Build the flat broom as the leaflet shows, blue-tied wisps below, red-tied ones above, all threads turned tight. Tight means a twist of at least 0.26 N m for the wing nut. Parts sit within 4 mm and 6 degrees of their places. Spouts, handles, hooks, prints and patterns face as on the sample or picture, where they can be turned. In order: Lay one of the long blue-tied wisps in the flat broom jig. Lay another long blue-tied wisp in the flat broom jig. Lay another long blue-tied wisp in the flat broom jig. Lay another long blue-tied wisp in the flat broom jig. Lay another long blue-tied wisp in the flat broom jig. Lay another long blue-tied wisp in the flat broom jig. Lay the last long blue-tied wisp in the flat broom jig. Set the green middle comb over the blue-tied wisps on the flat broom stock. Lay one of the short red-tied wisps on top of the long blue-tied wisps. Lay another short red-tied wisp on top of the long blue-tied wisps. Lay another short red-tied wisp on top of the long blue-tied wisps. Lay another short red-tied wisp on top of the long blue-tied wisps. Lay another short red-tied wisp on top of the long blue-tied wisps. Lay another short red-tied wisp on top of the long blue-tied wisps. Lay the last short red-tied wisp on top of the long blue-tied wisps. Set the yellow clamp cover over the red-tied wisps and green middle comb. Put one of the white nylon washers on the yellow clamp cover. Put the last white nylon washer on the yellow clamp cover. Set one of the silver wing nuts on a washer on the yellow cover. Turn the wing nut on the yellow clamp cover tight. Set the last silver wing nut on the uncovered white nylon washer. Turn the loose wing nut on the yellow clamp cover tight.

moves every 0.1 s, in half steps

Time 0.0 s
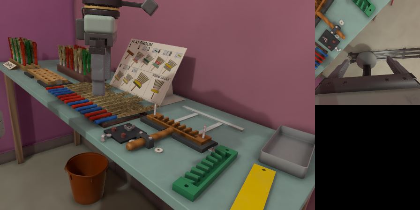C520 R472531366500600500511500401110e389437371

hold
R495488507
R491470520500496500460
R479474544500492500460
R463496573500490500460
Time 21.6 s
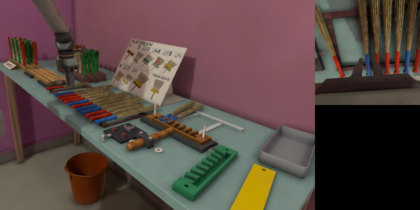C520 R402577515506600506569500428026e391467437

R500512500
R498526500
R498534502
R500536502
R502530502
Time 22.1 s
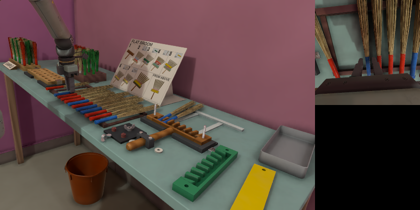C520 R402585515506600506569500428026e391470440

R502522500
R500512500
hold
hold
R500500500500500500475
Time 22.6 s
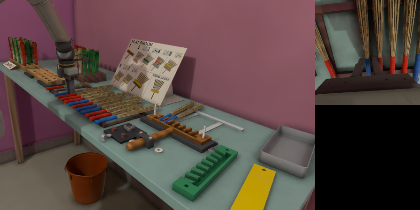C520 R402587515506600506569500428020e392472441

hold
hold
hold
R500496500
R500478500
R504454499
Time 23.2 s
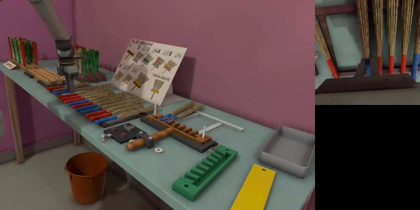C520 R402583515506600506569500428013e391471441

R516430489
R535420478
R554434461500498500500
R568456448
R579478440
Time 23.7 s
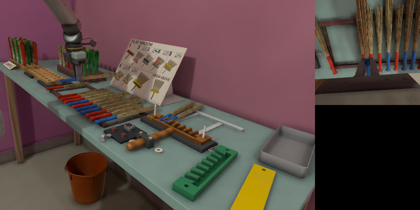C520 R416567506506600506570500429013e395460429

R583494436500498500500
R580502434
R580502434
R581500436
R581500436498498498500
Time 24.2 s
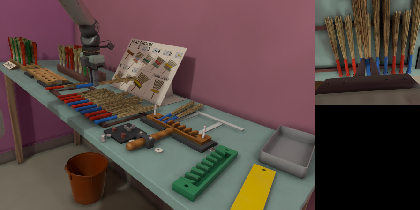C520 R439567487506600506571500430013e404456417

R580500434
R580500434
R583502436e540502459
R583502438500498500500e542506461
R586502441e537508467
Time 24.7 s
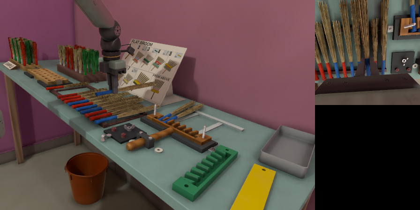C520 R462567470506600506572500431013e414456407

R589500447
R594500454
R597502462502498500500
R599502472
R602500477
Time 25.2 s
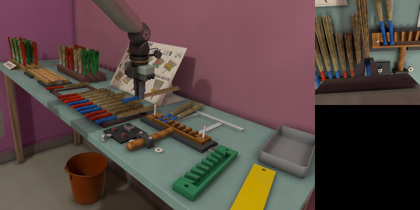C520 R489567459505600507573501432013e427463401

R601500487500498498500
R603502495
R604506501
R602512503
R592532503500498498500
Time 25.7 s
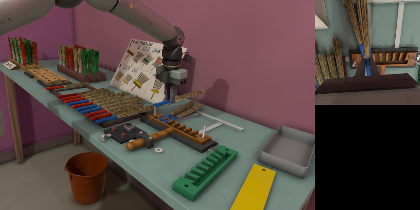C520 R517570458506600506574500432013e442483404

R577550501
R551550500
R526540498
R510522496
hold
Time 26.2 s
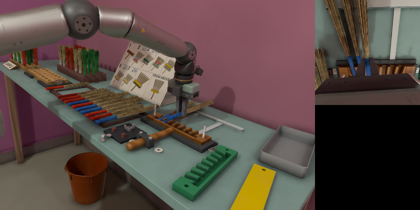C520 R527580458506600506574500433013e449501407

R500498500
hold
R500502502
R500516502
R500530500
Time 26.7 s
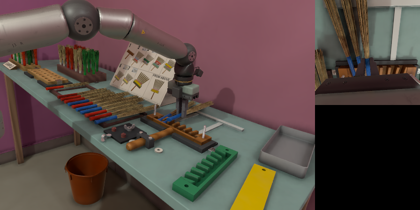C520 R527582458506600506574499433013e449501407

R500534500
R500528500500500502510
R500516500500498502506
hold
R500500500
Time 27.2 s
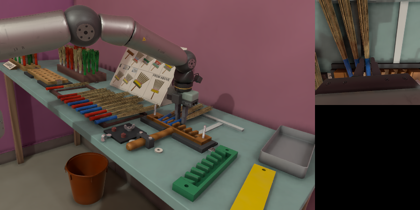C520 R527587458505600506575500434019e450505408

R500496500
R498476498
R494452499
R475432506500502500500
R452424516500502500507
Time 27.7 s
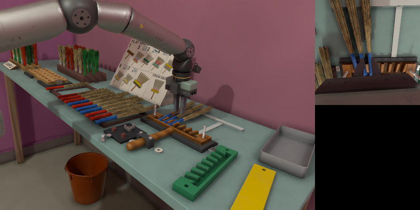C520 R523576459506600506574500433019e448497407

R425442525500502498500
R408472529500502500500
R400490533
R398496535500502500500
R396500533
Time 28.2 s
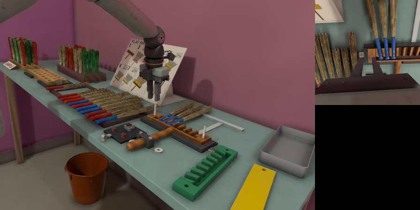C520 R497570467507600506573499432026e434474407

R398500533500502502500
R398500535
R396500535
R396500533500502500500
R400500533
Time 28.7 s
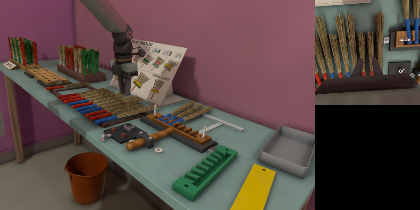C520 R468570476507600507572500430026e420463411

R398500535
R398500535498502502500
R398500533
R400502533500502500500
R402510532
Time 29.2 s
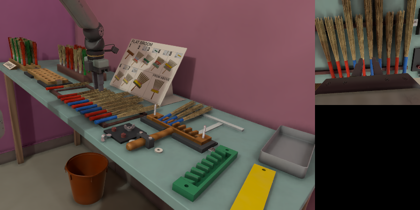C520 R439570486507600506571500429026e407457416

R410522529500502500500
R437532523
R463534512
R485522505
hold
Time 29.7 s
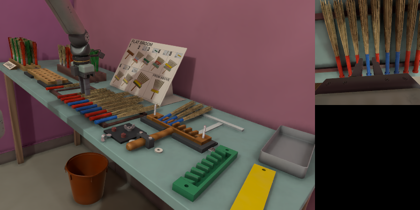C520 R427577490507600506570500429026e401458422

hold
hold
R500512500
R500526500500502500500
R500534500
R500534500
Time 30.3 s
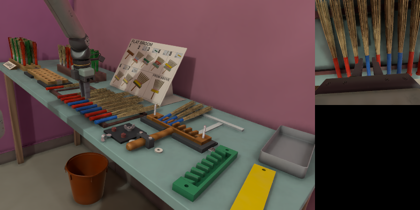C520 R427582490506600506569500428026e402460425

R502530500
R502524502
R500514502
hold
hold
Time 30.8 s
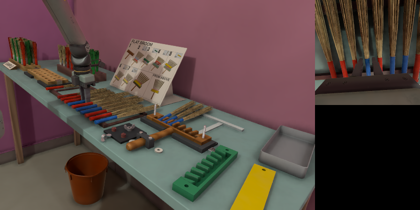C520 R427587490507600506569500428026e403463427

R500500500500500500475
hold
hold
hold
R500496500
R500474500
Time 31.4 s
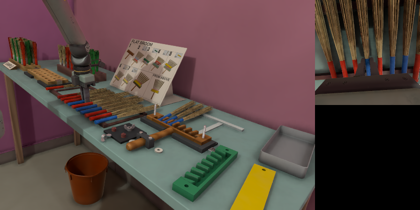C520 R427587490506600506569500428013e403463427

R504450497
R520428489
R539420479
R561436464
R577460451
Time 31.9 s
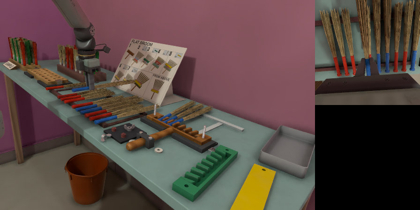C520 R435569485507600506569500428013e403455416

R590484445
R592496446e545506466
R595502452
R598502455
R601502461
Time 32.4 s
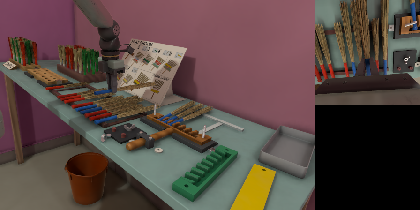C520 R461567471506600506569500428013e415457407

R602502467
R603502471
R603502475
R605502474
R605502474
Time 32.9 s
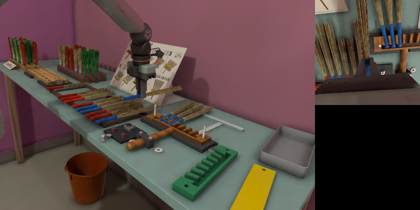C520 R491568463506600506569500428013e429467405

R603500473
R603500473
R605504474
R603510475
R593530476
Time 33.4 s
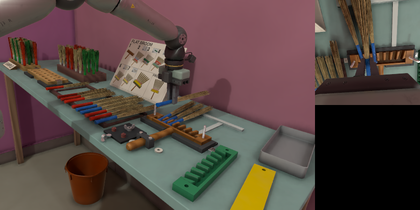C520 R520569456506600506569500428013e444486404

R578548479
R553552487
R529542493
R512522496
R504506499
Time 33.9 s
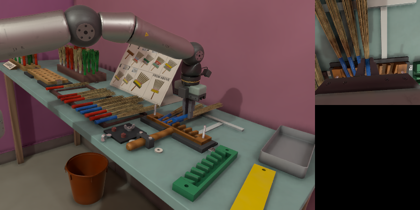C520 R532580452506600506569500428013e451505406

hold
hold
R500516500
R500532500
R500536500
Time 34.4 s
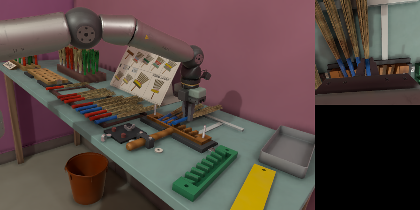C520 R532584452506600506569500428013e451507406

R500528500500500500510
R500516500500500500506
hold
hold
R500496500
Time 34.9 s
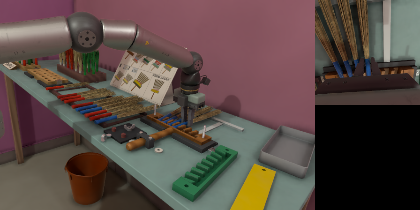C520 R532587452506600506569500428019e452509406

R498478498
R494456499
R478434504
R459426511502500500507
R434442517502500498500
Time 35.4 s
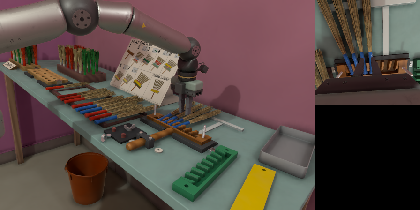C520 R527574453507600507569500428026e448495404

R416468522502500498500
R405486526
R403494526502500500500
R403500526
R403500526502500500500
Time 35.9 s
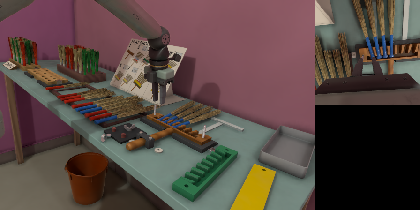C520 R502570460509599508569500428026e434472403

R401500527
R403500526502500498500
R403500526
R403500526
R403500526502500500500
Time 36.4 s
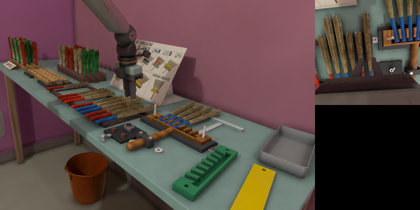C520 R474570467510599510569500428026e419459406

R403500526
R403498526502500500500
R403502528
R409514525502500498500
R418526522
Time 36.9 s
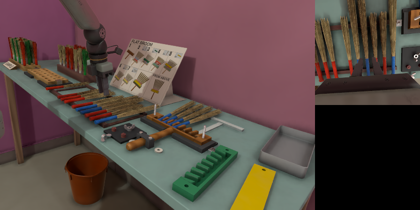C520 R447571474512599512569500428026e406453410

R444532515
R467530509
R487520504
hold
hold
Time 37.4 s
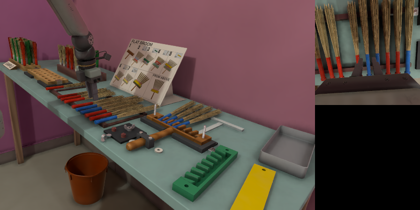C520 R439577477512599512569500428026e403454414

hold
R500512500
R500528500
R502534502
R502532502
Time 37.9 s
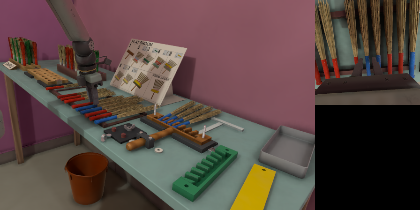C520 R439583477512599512569500428026e404456417

R502530502
R503524504
R502512502
R500502500
hold
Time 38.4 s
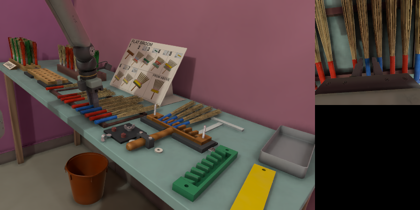C520 R439587477512599512569500428026e406459420

R500500500500500500475
hold
hold
hold
R500486500
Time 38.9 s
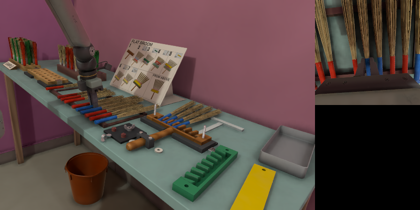C520 R439587477512599512569500428013e406459420

R500462500
R513438496
R533420491
R558426482500502500500
R583448472
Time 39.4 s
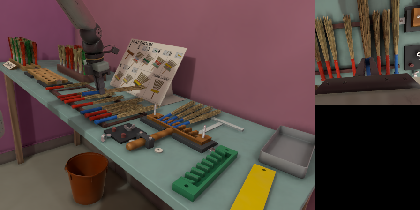C520 R449569474513599512569500427013e405452410

R596474470500502500500
R602492469
R604500469502502500500
R606504466
R606502466500502498500e556534481
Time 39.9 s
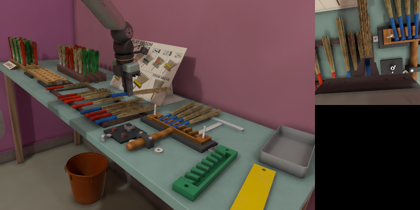C520 R478567465512599512568500426013e418457404

R604502469e556536483
R604502467500502500500
R604502467
R604502469502502498500
R604502469
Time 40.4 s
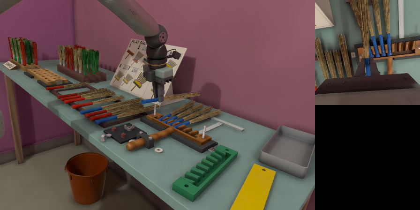C520 R507567456513599512566500425013e434469400

R604502467500502498500
R604504467
R598518470500502500500
R589542473
R568554481500502498500
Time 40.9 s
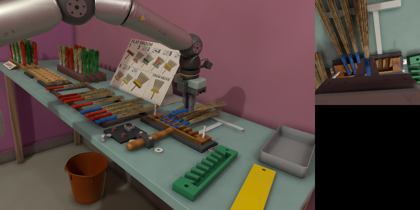C520 R534574448512599511565501424013e448492400

R541548489
R519532495
hold
R502502500
hold
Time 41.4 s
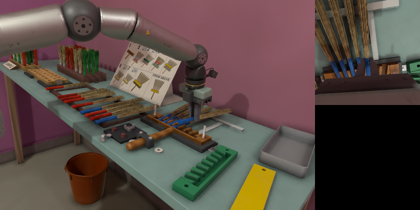C520 R538580447513599511565500424013e452501400

hold
R498516500
R498530500
R500536500
R502528500502502500510
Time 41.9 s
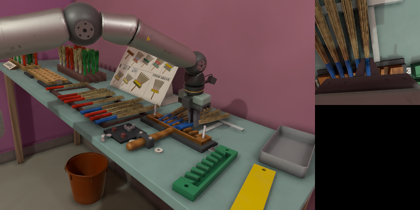C520 R538586447513598511565500424016e452503401

R500516500500502500506
R500502500
R496476499
R489452496
R470430503500498500500
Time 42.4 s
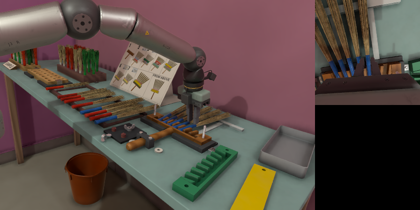C520 R536580447513599511564500423019e451500400

R447424513500498500507
R422442521500498500500
R403472526
R395492527500498502500
R395498527
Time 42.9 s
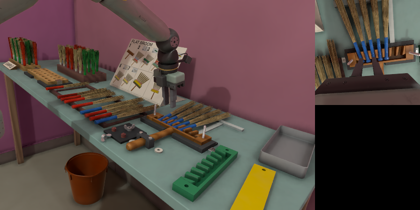C520 R511570453513598511566500425026e438475399

R395500527500498500500
R393500530
R393500530500498502500
R395500527
R395500527500498500500
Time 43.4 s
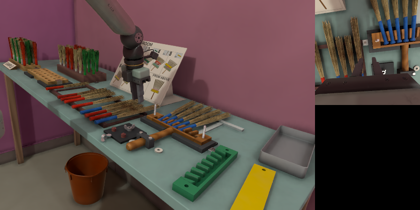C520 R482570461513598512567500426026e423460402

R393500530
R393500530498498502500
R395502529498498502500
R399512527500498500500
R407522526500498500500
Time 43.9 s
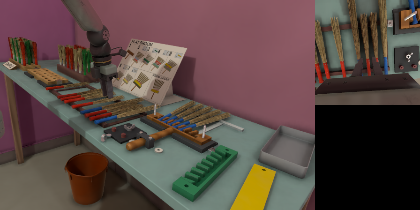C520 R453572468513598512568500427026e408452406

R434530519500498502500
R461532510500498502500
R484522503
hold
R500500500
hold
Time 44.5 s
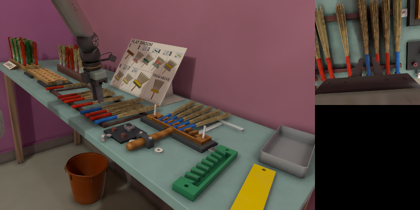C520 R445577470512598512569500428026e406453410

R500502502
R500514502
R500526500
R500532500
R502534500500498500500
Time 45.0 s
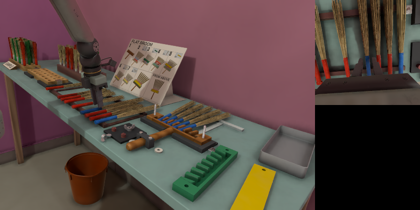C520 R445583471512598512569500428026e407455413

R502530502
R502522502
R500512502
hold
hold
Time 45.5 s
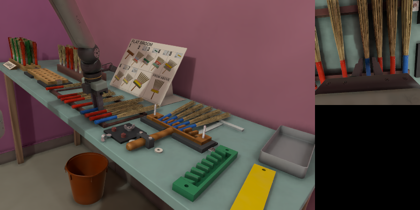C520 R445587471512599512570500428026e409458416

R502500500500500500475
hold
R500500500
hold
R500496500
R500474500
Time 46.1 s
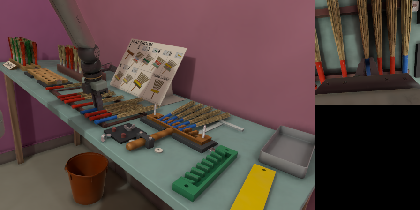C520 R446587471512599512570500428013e409458415

R504450499
R521428492500502500500
R544420487500504500500
R569436478500504500500
R589460473500504500500
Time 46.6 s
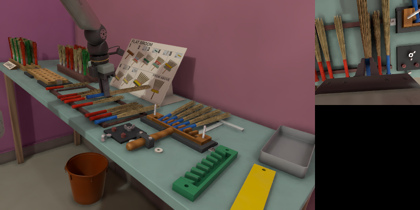C520 R455569468513599512568500427013e408452406

R600484469500504500500
R602498469500504500500
R604502469500504498500
R604502469500504498500
R604500467
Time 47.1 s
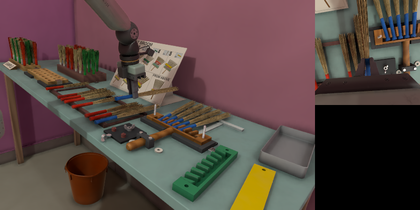C520 R484567459513599511565500424013e421459401

R604502467502504500500
R604502469
R604502469500504498500
R604502469500504498500
R602502469500504498500
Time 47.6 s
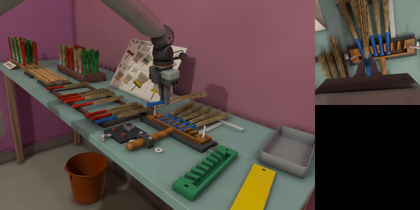C520 R513567451513599511563500422013e437472399

R604504467500504498500
R602510469500504500500
R595530472502504500500
R579548477502504498500
R554550483
